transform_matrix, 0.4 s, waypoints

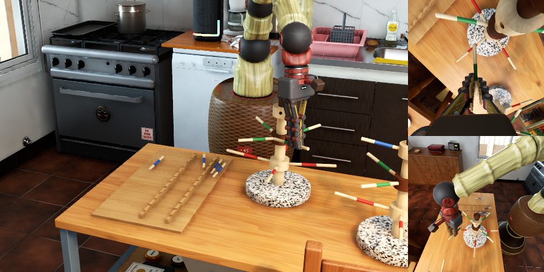R 745 227 236, 9 9 -99, -75 66 -1, 8. Base. Camera 2093 287 795, -90 -21 -38, -23 97 0
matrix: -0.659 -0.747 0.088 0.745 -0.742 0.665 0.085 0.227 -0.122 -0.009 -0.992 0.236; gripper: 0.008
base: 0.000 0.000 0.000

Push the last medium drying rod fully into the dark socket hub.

matrix: -0.771 -0.626 0.112 0.722 -0.621 0.780 0.085 0.261 -0.141 -0.004 -0.990 0.226; gripper: 0.000
base: 0.000 0.000 0.001
